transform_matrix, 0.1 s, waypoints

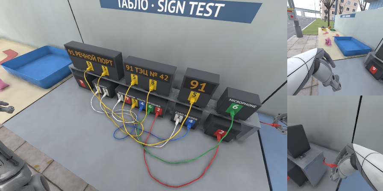R 406 -601 950, 14 55 -82, 97 -24 1, 0, tips 18 39 121, 20 62 122, 7 49 67, -11 47 60. L 445 560 1047, 58 -28 -77, -43 -90 0, 15, tips 16 -28 122, 18 -73 124, 7 -47 80, -11 -44 71. Base. Head 0 46. Camera 131 -1 1434, 70 0 -72, 0 -100 0
right matrix: 0.192 0.971 0.141 0.406 0.798 -0.238 0.553 -0.601 0.571 0.006 -0.821 0.950; gripper: 0.000; thumb: 0.018 0.039 0.121; index: 0.020 0.062 0.122; middle: 0.007 0.049 0.067; ring: -0.011 0.047 0.060
left matrix: 0.693 -0.428 0.580 0.445 -0.327 -0.904 -0.276 0.560 0.642 0.002 -0.767 1.047; gripper: 0.015; thumb: 0.016 -0.028 0.122; index: 0.018 -0.073 0.124; middle: 0.007 -0.047 0.080; ring: -0.011 -0.044 0.071
base: 0.000 0.000 0.000
head: -0.001 0.801

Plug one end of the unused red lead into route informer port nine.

right matrix: 0.217 0.964 0.155 0.393 0.787 -0.267 0.556 -0.598 0.577 0.001 -0.816 0.952; thumb: 0.020 0.066 0.108; index: 0.025 0.036 0.105; middle: 0.007 0.048 0.067
left matrix: 0.696 -0.421 0.582 0.446 -0.324 -0.907 -0.268 0.560 0.640 -0.002 -0.768 1.047; middle: 0.007 -0.047 0.079; ring: -0.011 -0.044 0.070
base: 0.000 0.001 -0.001
head: -0.005 0.801
